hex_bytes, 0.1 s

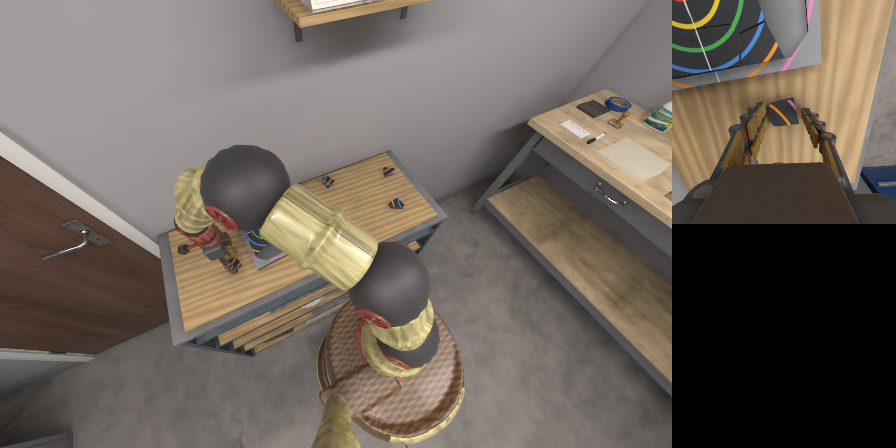R -370 823 335, 0 100 0, 41 0 -91, 58. Base. Camera 869, 0 86 51, 100 -1 0

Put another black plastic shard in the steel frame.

7FE7FD808800800800B35800800800
